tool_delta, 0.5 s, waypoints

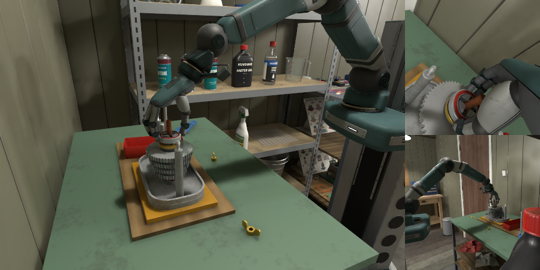R -77 222 546, 0 100 0, -92 0 -39, 47, tips 15 16 124, 24 78 125, 6 78 125. Camera 1176, 0 38 92, 100 -1 0

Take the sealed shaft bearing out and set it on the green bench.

R498473435500500500485t501519496i499488498m500488497
